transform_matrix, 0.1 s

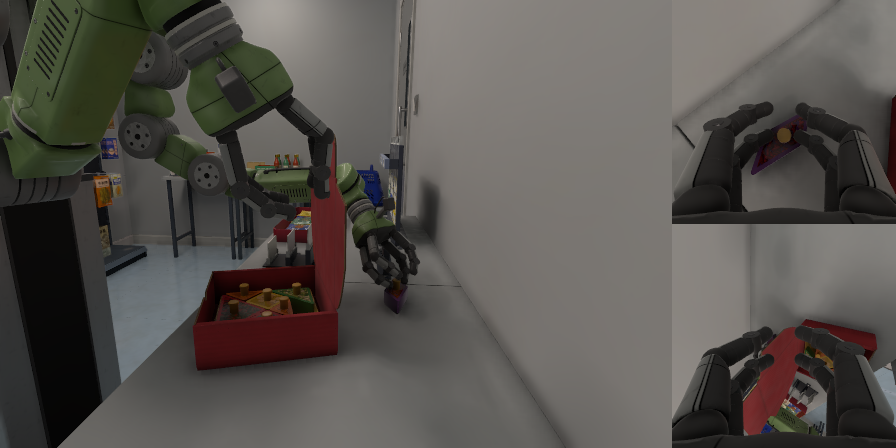R 540 -210 1029, 37 38 -85, -80 -33 -50, 24, tips 18 -20 146, 18 20 147, -18 20 147, -18 -20 146. L 647 116 821, 55 -52 -66, -69 -73 0, 24, tips 18 20 146, 18 -20 147, -18 -20 147, -18 20 147. Base. Camera 654 -579 1083, -19 96 -23, 98 20 1
right matrix: 0.468 -0.801 0.374 0.540 -0.866 -0.331 0.375 -0.210 -0.177 -0.499 -0.848 1.029; gripper: 0.024; thumb: 0.018 -0.020 0.146; index: 0.018 0.020 0.147; middle: -0.018 0.020 0.147; ring: -0.018 -0.020 0.146
left matrix: 0.477 -0.688 0.547 0.647 -0.453 -0.726 -0.518 0.116 0.753 -0.001 -0.658 0.821; gripper: 0.024; thumb: 0.018 0.020 0.146; index: 0.018 -0.020 0.147; middle: -0.018 -0.020 0.147; ring: -0.018 0.020 0.147
base: 0.000 0.000 0.000

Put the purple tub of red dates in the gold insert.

right index: 0.018 0.020 0.146; middle: -0.018 0.021 0.147
left matrix: 0.477 -0.688 0.547 0.646 -0.454 -0.726 -0.517 0.116 0.752 -0.001 -0.659 0.820; gripper: 0.019; thumb: 0.018 0.017 0.146; index: 0.018 -0.016 0.147; middle: -0.018 -0.016 0.147; ring: -0.018 0.016 0.147
